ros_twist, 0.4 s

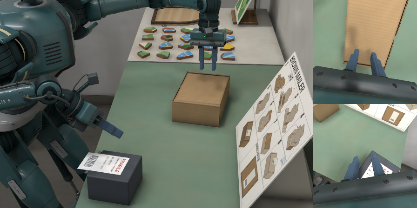R 435 -286 138, 63 39 -67, 71 -64 30, 30. L 548 210 133, 6 -12 -99, -100 -4 -5, 30. Base. Camera 931 -1291 814, -31 82 -47, 94 35 -1

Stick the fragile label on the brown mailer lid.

right_twist: {linear: {x: -0.097, y: -0.110, z: 0.005}, angular: {x: -0.45, y: -0.90, z: 0.61}}
right_gripper: {position: 0.030}
left_twist: {linear: {x: 0.012, y: 0.103, z: 0.002}, angular: {x: -0.06, y: 0.04, z: 0.10}}
left_gripper: {position: 0.030}
cmd_vel: {linear: {x: 0.000, y: 0.000}, angular: {z: 0.000}}
